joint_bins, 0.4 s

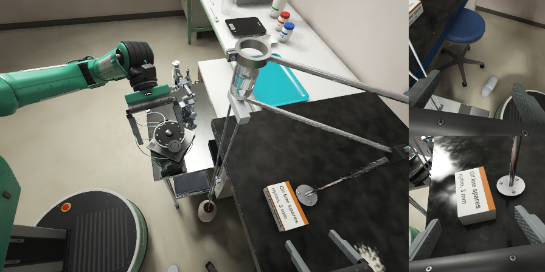R joints 76 20 -42 33 -80 90 -79, 823 -198 885, 4 82 -57, 100 -5 0, 106. L joints 45 46 -27 119 -81 76 -26, 520 141 943, 12 -81 -57, -99 -14 -1, 104. Torso joints 481. Camera 549 -134 1381, 16 48 -86, 97 -24 5

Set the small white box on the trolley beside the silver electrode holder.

127 128 128 129 128 127 129 239 128 128 128 128 128 128 128 240 128
